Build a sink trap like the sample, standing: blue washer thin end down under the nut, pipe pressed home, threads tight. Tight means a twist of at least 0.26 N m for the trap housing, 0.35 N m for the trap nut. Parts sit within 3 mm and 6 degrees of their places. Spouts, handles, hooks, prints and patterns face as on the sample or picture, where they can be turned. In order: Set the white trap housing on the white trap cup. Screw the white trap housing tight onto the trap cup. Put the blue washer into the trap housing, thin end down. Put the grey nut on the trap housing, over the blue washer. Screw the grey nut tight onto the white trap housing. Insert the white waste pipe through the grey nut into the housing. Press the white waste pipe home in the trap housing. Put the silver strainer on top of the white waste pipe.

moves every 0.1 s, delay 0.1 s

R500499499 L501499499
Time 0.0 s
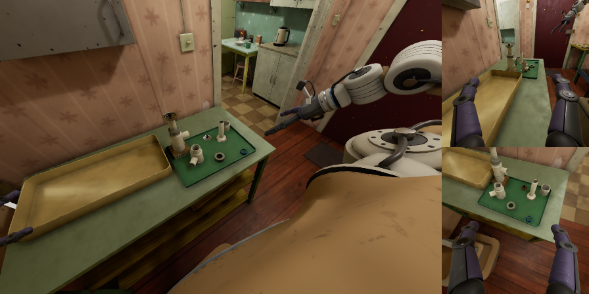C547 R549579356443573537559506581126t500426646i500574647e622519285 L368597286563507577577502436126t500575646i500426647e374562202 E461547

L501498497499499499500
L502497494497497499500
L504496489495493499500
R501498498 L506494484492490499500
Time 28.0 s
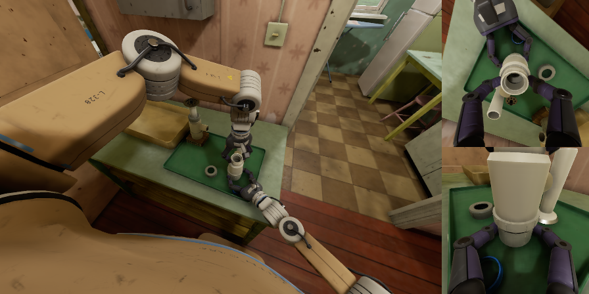C550 R516649335449526582585500552054t500465645i500535646e573605231 L515621336500600500400500500039t500527645i500471646e468527322 E521550

L500498499500562500500e506487494
L499498499500562500500
L499498498500563500500e504497497
L499498498499564500500
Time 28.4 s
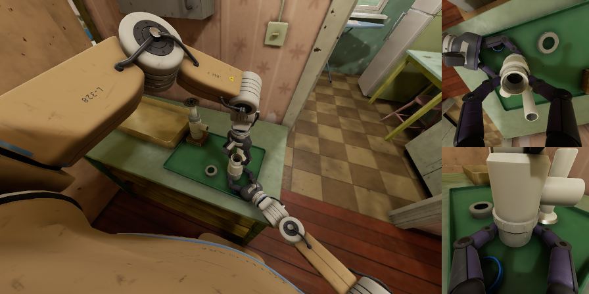C550 R516649335449526582585500552054t500465645i500535646e573605231 L515621336500600500436500577039t500527645i500471646e469522320 E521550

L499499499499563499500e501502500
L499499498500563499500e501502500
L499498498500562499500e500503501
L499498498500563500500e501502500
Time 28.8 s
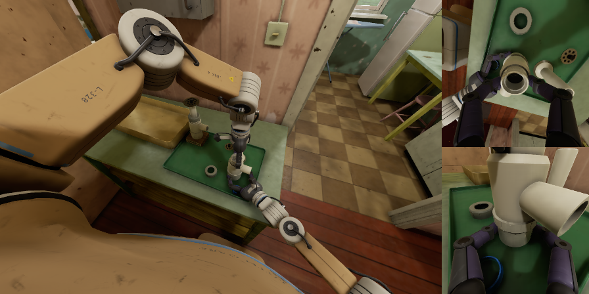C550 R515649334449526582585500552054t500464645i500535646e573605231 L515621336500600500519500598039t500527645i500471646e469522320 E521550

L499499499500563500500e501502500
L499499499500562500500e501503500
L499498498500562500500e500501500
L499498498500564500500e500501500
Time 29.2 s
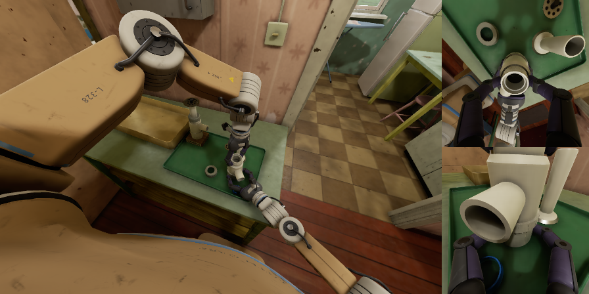C550 R515649335449526582585500552054t500464645i500535646e573605231 L515621336500600500588500548039t500527645i500471646e469523320 E521550

L499498499500564500500e501502500
L499498499500562500500
L499498499500562499500e502500499
L499498498500562499500e501502500
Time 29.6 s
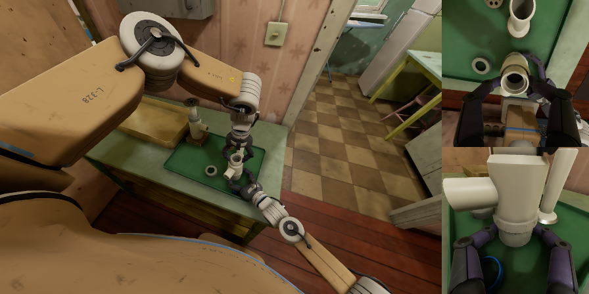C550 R516649335449526582585500552054t500464645i500535646e573605231 L515621336500600500592500461039t500527645i500471646e470522320 E521550

L499498499500563499500
L499498499500563500500
L499498498500563500500
L500498498500559500500t500474490i500540483
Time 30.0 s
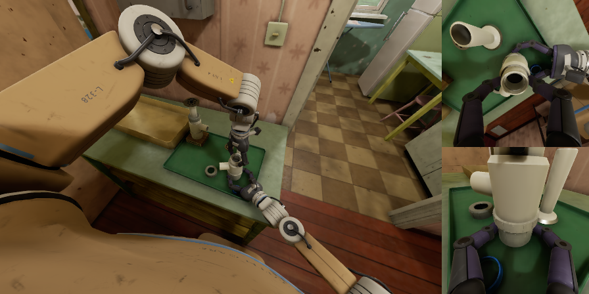C550 R516649335449526582585500552054t500465645i500535646e573605231 L515622336500600500528500404039t500527645i500471646e471519318 E521550

L499498499499538499500t500491498i500515497
L499498499499516499500t500501500i500499500
Lt500503500i500497500
L499498498500500500500t500505500i500496500
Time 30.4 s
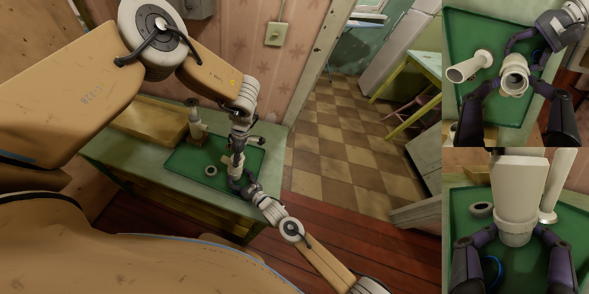C550 R516649335449526582585500552054t500465645i500535646e573605231 L515621336500600500483500401043t500529646i500469647e472517317 E521550

Lt500507500i500495500
L500499499
hold
L499499499500496500500i500499500
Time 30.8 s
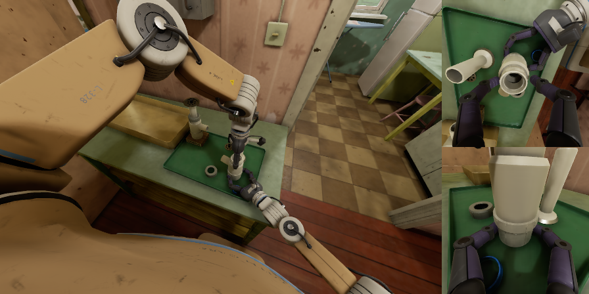C550 R516649335449526582585500552054t500465645i500535646e573605231 L515621336500600500483500401055t500536646i500464647e472517317 E521550

L499499499500475500500
L499499499500453500500i500501500
L499499499500440500500
L499498499500438501500
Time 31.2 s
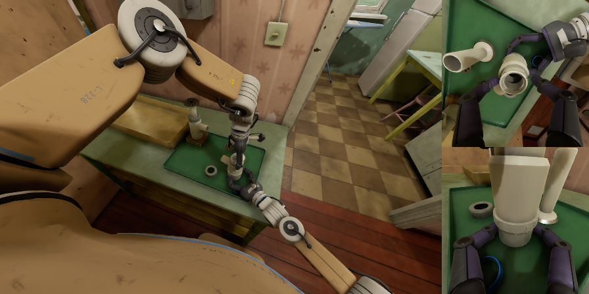C550 R516649335449526582585500552054t500465645i500535646e573605231 L515621336500600500527499404056t500536646i500464647e470520319 E521550

L499498499500438501500
L500499499500438500500
L499499499500437500500
L499499499500437500500
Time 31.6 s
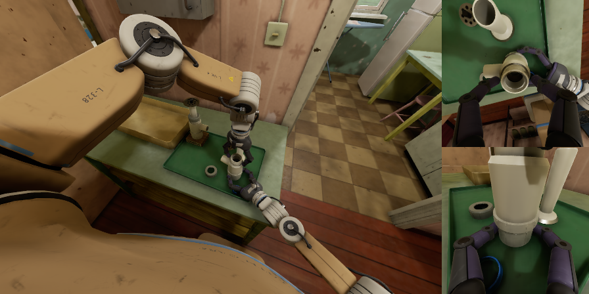C550 R516649335449526582585500552054t500465645i500535646e573605231 L515621336500600499591499459055t500536646i500464647e468526322 E521550

L499499499500436501500
L499499499500438501500
L499499499500438501500e500508502
L499498498500438500500
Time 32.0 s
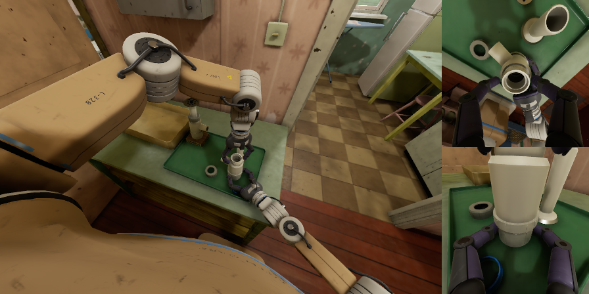C550 R516649335449526582585500552054t500465645i500535646e573605231 L515621336500600499589500545055t500536646i500464647e467531323 E521550

L500498498500437500500e501502499
L500499499500438501500e504500499
L500499499500437501500e504498499
L499499498500438501500e502501500
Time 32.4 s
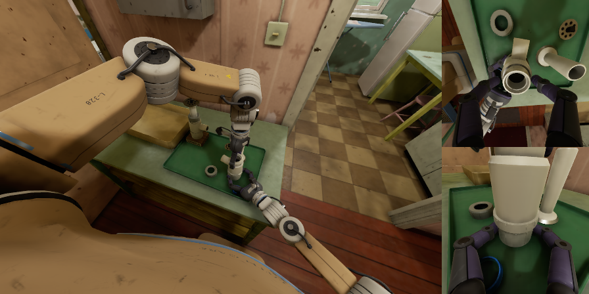C550 R516649335449526582585500552054t500465645i500535646e573605231 L515621336500600499522501598055t500536646i500464647e467531323 E521550

L499498499500436500500e501501498
L499498499500437500500e500501500
L499498499500437500500e501500499
L499499498500438501500e503500499
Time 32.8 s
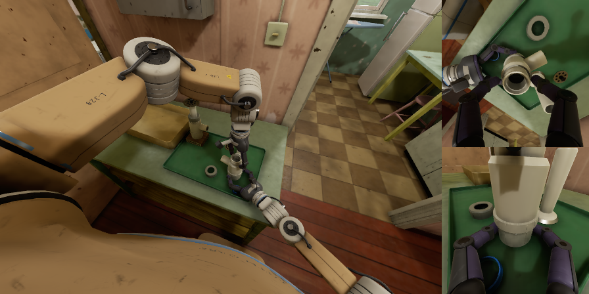C550 R516649335449526582585500552054t500465645i500535646e573605231 L515621336500600499438501578055t500536646i500464647e467531323 E521550

L500499499500437501500e504501499
L499500499500437500500e501501499
L499498499500437500500e500502500
L499498499500438500500e500502501
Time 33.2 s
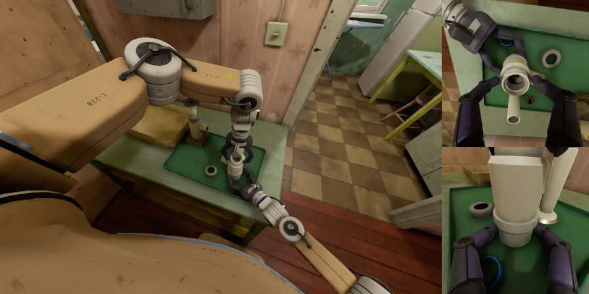C550 R516649335449526582585500552054t500465645i500535646e573605231 L515622336500600500400500501055t500536646i500464647e467531323 E521550

L499499498500438500500e501502498
L500499499500437500500
L499499499500436500500e500508501
Re502502502 L499499499500440500500t500495500i500505500e501504500
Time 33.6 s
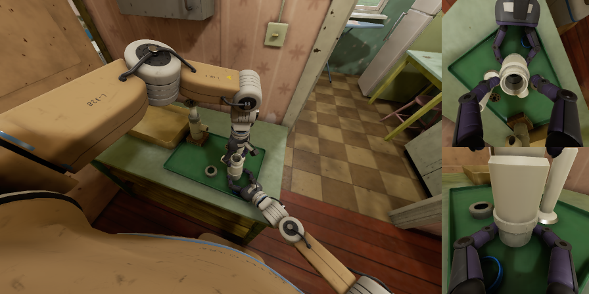C550 R516650335449526582585500552054t500465645i500535646e572604232 L515622336500600499436500423055t500536646i500464647e466534323 E521550

L499498499500462500500
L499499498500484501500i500505500
Lt500496500i500501500
Lt500496501
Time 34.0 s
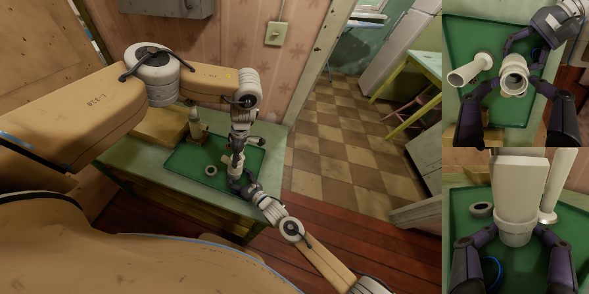C550 R516649335449526582585500552054t500465645i500535646e573605231 L515621336500600499477499403047t500532646i500468647e467533323 E521550

Lt500496501i500499500
Lt500496500
Lt500499500i500502500
Lt500486495i500521494
Rt500536487i500448474 Lt500474489i500540484
Lt500465483i500550474
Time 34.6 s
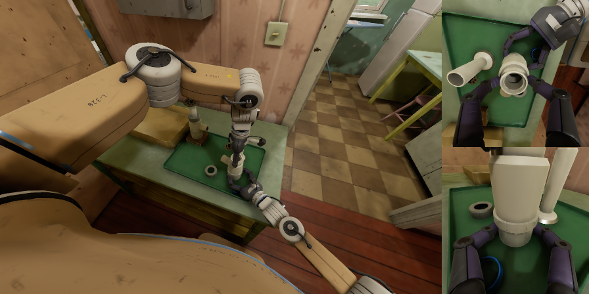C550 R516649335449526582585500552054t500465645i500535646e573605231 L515621336500600499476499403041t500526646i500469646e467533323 E521550

hold
Lt500466484i500549474
hold
hold
L500498498500525499500
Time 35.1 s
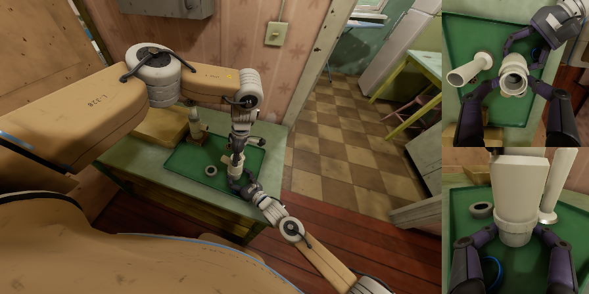C550 R516649335449526582585500552054t500465645i500535646e573605231 L515621336500600499476499403039t500525645i500470646e467533323 E521550

L500498498501550499500
L500498499501562499500e503487497
L500498499500563500500
L500498499500563500500
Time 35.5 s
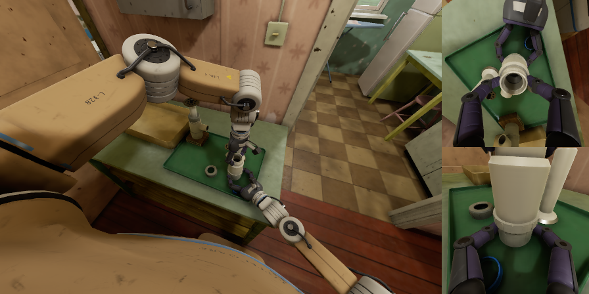C550 R516649335449526582585501552054t500465645i500535646e574605231 L515621336500600500415500447039t500525645i500470646e467528322 E521550

L500499499500563499500
L500499499500562499500e505487495
L500499498501563500500
L500499498501564500500e505493496
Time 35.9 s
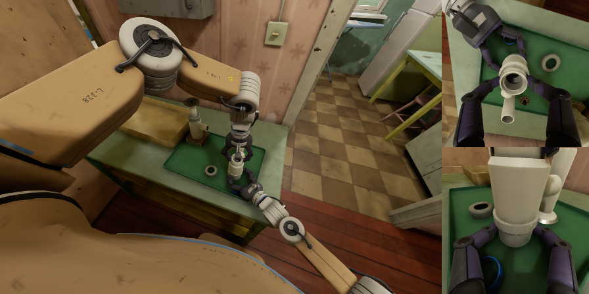C550 R516649335449526582585500552054t500465645i500535646e574605231 L515621336500600500405500532039t500525645i500470646e469523320 E521550

L500499498500562499500e500499500
L500499498500562499500e498503502
L500499498500563500500e499503501
L500499498500562500500e501502500
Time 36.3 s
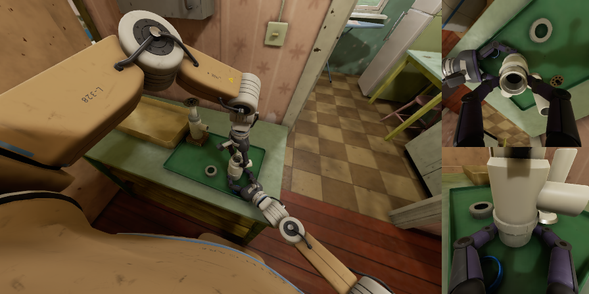C550 R516649334449526582585500552054t500464645i500535646e574605231 L515622336500600501465499594039t500525645i500470646e469523320 E521550

L499499498500563500500e500500500
L499499497500563500500e501502500
L499499498500562500500e501503500
L499499498500563500500e501502500
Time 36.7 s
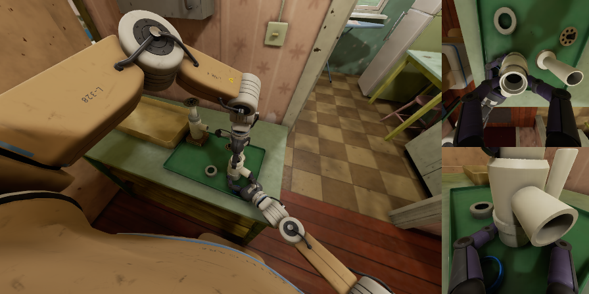C550 R515649334449526582585500553054t500464645i500535646e573605231 L515622336501600501551499586039t500525645i500470646e469523320 E521550

L498499498500563501500e501502500
L498499498500563501500e501502500
L499499498500562500500e502501499
L499499499500563500500e500501500
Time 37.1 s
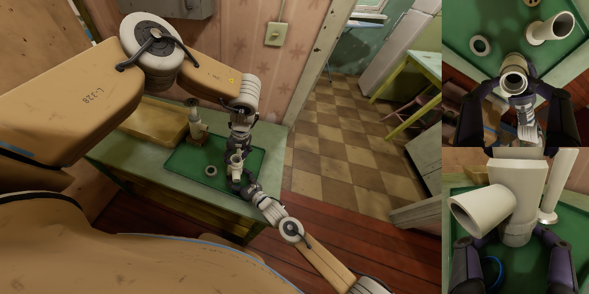C550 R515649334449526582585500553054t500464645i500535646e573605231 L515622336501600500599499515039t500525645i500470646e469523320 E521550

L499498499500562500500e500501500
L499498499500563500500e501502500
L499498499501564500500e499502501
L499498498501563500500
